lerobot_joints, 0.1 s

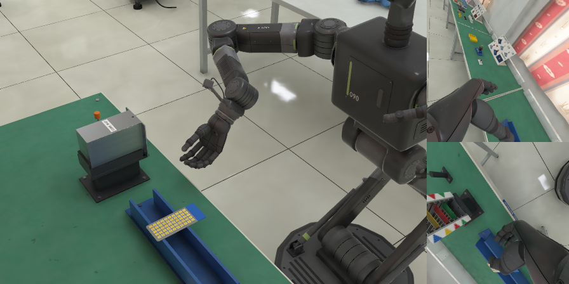R joints 84 50 -88 121 -144 71 58, 557 -166 125, 96 26 -13, -7 -24 -97, 34, tips 15 22 124, 21 72 125, 4 71 125, -12 72 121, -28 73 110. L joints 30 106 29 143 -96 92 -17, 353 326 413, 87 -31 -39, -21 -94 28, 96, tips 15 12 123, 21 -106 124, 4 -106 125, -13 -107 122, -28 -104 102. Torso joints 234. Base. Camera 1014 759 963, -40 -68 -61, -86 51 0
{"right_j1.pos": 84.0, "right_j2.pos": 49.6, "right_j3.pos": -88.4, "right_j4.pos": 121.3, "right_j5.pos": -144.4, "right_j6.pos": 71.5, "right_j7.pos": 58.2, "right_grip.pos": 36, "right_thumb_x.pos": 14.8, "right_thumb_y.pos": 22.0, "right_thumb_z.pos": 124.3, "right_index_x.pos": 21.2, "right_index_y.pos": 71.8, "right_index_z.pos": 125.4, "right_middle_x.pos": 4.2, "right_middle_y.pos": 71.3, "right_middle_z.pos": 125.4, "right_ring_x.pos": -12.3, "right_ring_y.pos": 71.9, "right_ring_z.pos": 121.2, "right_little_x.pos": -27.8, "right_little_y.pos": 73.3, "right_little_z.pos": 109.6, "left_j1.pos": 29.7, "left_j2.pos": 106.5, "left_j3.pos": 29.4, "left_j4.pos": 143.5, "left_j5.pos": -96.2, "left_j6.pos": 91.6, "left_j7.pos": -17.2, "left_grip.pos": 100, "left_thumb_x.pos": 15.0, "left_thumb_y.pos": 12.0, "left_thumb_z.pos": 123.1, "left_index_x.pos": 21.1, "left_index_y.pos": -105.6, "left_index_z.pos": 124.2, "left_middle_x.pos": 3.9, "left_middle_y.pos": -106.2, "left_middle_z.pos": 125.3, "left_ring_x.pos": -12.6, "left_ring_y.pos": -106.9, "left_ring_z.pos": 121.5, "left_little_x.pos": -28.2, "left_little_y.pos": -104.4, "left_little_z.pos": 102.2, "t1.pos": 234.2, "forward.pos": 0.0, "left.pos": 0.0, "turn_left.pos": 0.0}

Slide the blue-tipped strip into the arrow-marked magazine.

{"right_j1.pos": 82.3, "right_j2.pos": 38.6, "right_j3.pos": -90.9, "right_j4.pos": 118.2, "right_j5.pos": -149.0, "right_j6.pos": 77.6, "right_j7.pos": 64.1, "right_grip.pos": 35, "right_thumb_x.pos": 14.9, "right_thumb_y.pos": 22.3, "right_thumb_z.pos": 124.3, "right_index_x.pos": 21.4, "right_index_y.pos": 71.0, "right_index_z.pos": 125.1, "right_middle_x.pos": 3.7, "right_middle_y.pos": 70.6, "right_middle_z.pos": 124.7, "right_ring_x.pos": -12.2, "right_ring_y.pos": 72.0, "right_ring_z.pos": 121.7, "right_little_x.pos": -27.7, "right_little_y.pos": 73.5, "right_little_z.pos": 109.6, "left_j1.pos": 29.7, "left_j2.pos": 106.3, "left_j3.pos": 29.3, "left_j4.pos": 143.6, "left_j5.pos": -96.4, "left_j6.pos": 91.6, "left_j7.pos": -17.2, "left_grip.pos": 100, "left_thumb_x.pos": 15.0, "left_thumb_y.pos": 11.9, "left_thumb_z.pos": 123.1, "left_index_x.pos": 21.1, "left_index_y.pos": -105.6, "left_index_z.pos": 124.2, "left_middle_x.pos": 3.9, "left_middle_y.pos": -106.2, "left_middle_z.pos": 125.3, "left_ring_x.pos": -12.6, "left_ring_y.pos": -106.9, "left_ring_z.pos": 121.5, "left_little_x.pos": -28.2, "left_little_y.pos": -104.4, "left_little_z.pos": 102.2, "t1.pos": 234.9, "forward.pos": 0.1, "left.pos": -0.1, "turn_left.pos": 0.0}
